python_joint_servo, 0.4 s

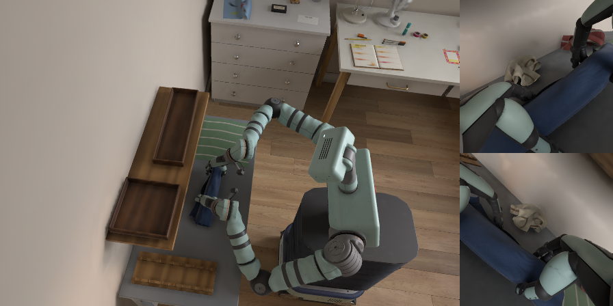R joints 96 57 -60 110 83 -98 105, 623 -97 852, 7 8 -99, 100 0 7, 43, tips 14 10 104, 17 73 108, 2 58 108. L joints 71 32 -28 101 71 -94 86, 632 12 816, -3 -45 -89, -99 13 -3, 81, tips 12 11 103, 18 -89 104, 3 -90 105. Torso joints 85. Base. Camera 523 629 2111, 3 -55 -83, -99 -12 4
right.servo_j([1.681, 1.000, -1.042, 1.922, 1.452, -1.714, 1.836])
right.gripper.move(0.043)
right.move_thumb(0.014, 0.010, 0.104)
right.move_index(0.017, 0.073, 0.108)
right.move_middle(0.002, 0.058, 0.108)
left.servo_j([1.242, 0.553, -0.491, 1.769, 1.231, -1.646, 1.497])
left.gripper.move(0.081)
left.move_thumb(0.012, 0.011, 0.103)
left.move_index(0.018, -0.089, 0.104)
left.move_middle(0.003, -0.090, 0.105)
torso.move(0.085)
base.move(0.000, 0.000, 0.000)

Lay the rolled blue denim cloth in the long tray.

right.servo_j([1.689, 1.001, -1.041, 1.921, 1.462, -1.721, 1.838])
right.gripper.move(0.028)
right.move_thumb(0.013, 0.026, 0.102)
right.move_middle(0.003, 0.044, 0.103)
left.move_thumb(0.013, 0.006, 0.104)
left.move_index(0.018, -0.085, 0.105)
left.move_middle(0.003, -0.088, 0.105)
